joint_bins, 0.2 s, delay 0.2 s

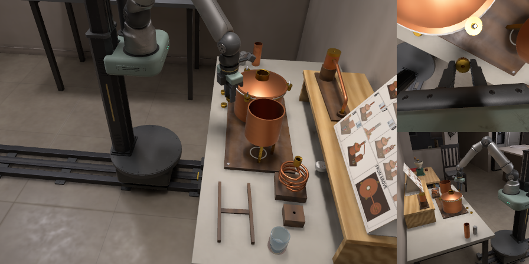R joints 48 35 11 104 -1 40 -71, 455 -315 868, 8 6 -99, 54 -84 0, 27. Torso joints 490. Base. Camera 431 -1342 1596, -7 74 -67, 99 10 1

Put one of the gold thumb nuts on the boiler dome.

130 130 139 112 123 147 98 48 128 128 128 128
